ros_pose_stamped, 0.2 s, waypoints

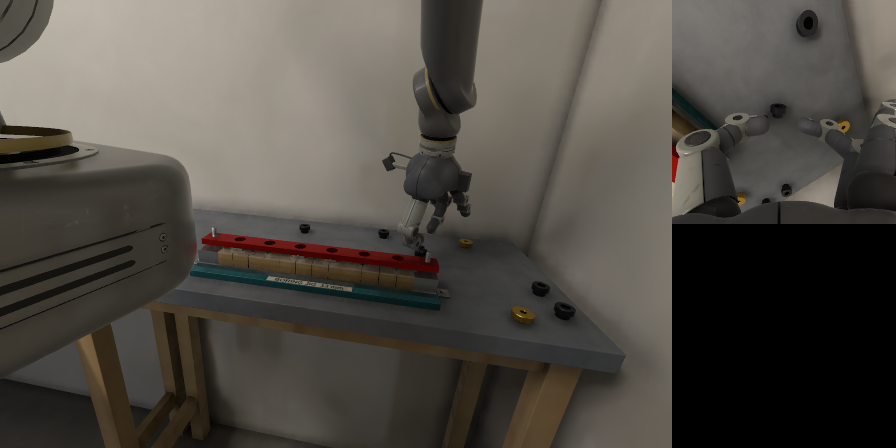R 612 -173 49, 24 2 -97, 94 -27 23, 34, tips 0 -30 158, 30 123 159, 0 28 160, -30 124 157. Base. Camera 15 -262 268, 85 41 -33, 45 -89 5
pose: {position: {x: 0.6124, y: -0.1732, z: 0.0487}, orientation: {x: 0.789, y: 0.602, z: 0.101, w: 0.067}}
gripper: {position: 0.0343}
thumb: {thumb_x: 0.0000, thumb_y: -0.0298, thumb_z: 0.1577}
index: {index_x: 0.0303, index_y: 0.1227, index_z: 0.1588}
middle: {middle_x: 0.0000, middle_y: 0.0278, middle_z: 0.1605}
ring: {ring_x: -0.0303, ring_y: 0.1245, ring_z: 0.1571}
base: {forward: 0.0000, left: 0.0000, turn_left: 0.000}

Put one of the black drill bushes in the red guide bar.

pose: {position: {x: 0.6131, y: -0.1709, z: 0.0495}, orientation: {x: 0.798, y: 0.593, z: 0.021, w: 0.107}}
gripper: {position: 0.0345}
thumb: {thumb_x: 0.0000, thumb_y: -0.0304, thumb_z: 0.1578}
index: {index_x: 0.0303, index_y: 0.1250, index_z: 0.1572}
middle: {middle_x: 0.0000, middle_y: 0.0281, middle_z: 0.1604}
ring: {ring_x: -0.0303, ring_y: 0.1236, ring_z: 0.1574}
base: {forward: 0.0000, left: 0.0000, turn_left: 0.001}
